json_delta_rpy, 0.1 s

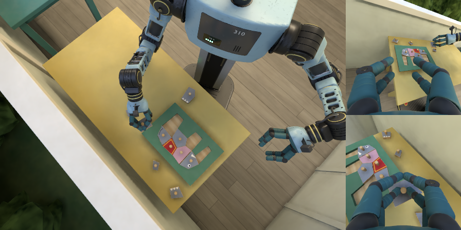R 486 -185 122, 59 36 -73, 52 -85 0, 0, tips 19 -7 129, 19 6 129, -19 13 131, -19 -12 131. L 405 280 248, 56 -64 -52, -58 -76 30, 38, tips 19 27 131, 19 -27 131, -19 -27 131, -19 27 131. Base. Camera 571 0 976, -20 -9 -97, -38 92 -1

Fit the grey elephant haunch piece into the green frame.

{"right": {"position": {"x": -2.2, "y": 5.2, "z": 0.1}, "rotation": {"roll": -0.1, "pitch": 0.0, "yaw": 3.9}}}
